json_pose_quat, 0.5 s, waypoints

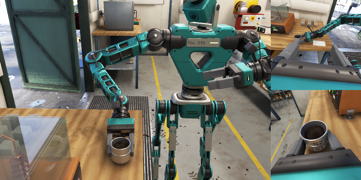R 555 -355 34, 93 7 -36, 7 -100 0, 61. L 441 -63 249, -11 -96 -26, -99 12 -4, 94. Camera 1135 -299 509, -92 -1 -40, -2 100 1
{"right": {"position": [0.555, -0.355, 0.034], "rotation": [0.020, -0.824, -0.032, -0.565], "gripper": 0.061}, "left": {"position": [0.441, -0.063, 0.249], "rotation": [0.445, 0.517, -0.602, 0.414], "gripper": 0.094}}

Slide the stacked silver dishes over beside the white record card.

{"right": {"position": [0.491, -0.335, 0.034], "rotation": [0.062, -0.820, -0.094, -0.562], "gripper": 0.054}, "left": {"position": [0.441, -0.170, 0.186], "rotation": [0.353, 0.628, -0.575, 0.388]}}
